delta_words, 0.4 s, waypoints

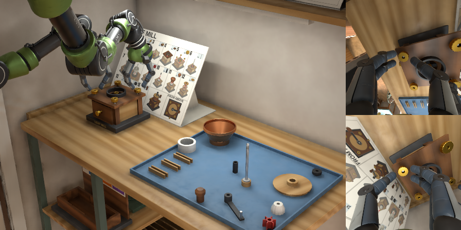R -146 740 1787, -13 99 -6, -91 -14 -40, 29, tips 0 -24 145, 12 23 147, -12 22 146. L -301 740 1784, -13 99 -6, 91 14 40, 29, tips 0 24 145, 12 -23 146, -12 -23 146. Base. Camera 880, -1 44 90, 100 3 0

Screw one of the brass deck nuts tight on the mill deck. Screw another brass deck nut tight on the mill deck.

R down 14 close 5t500504500i500495500m500497501 L right 1 down 13 tipaway 0 close 4t500496500i500503500m500503500 B500500500
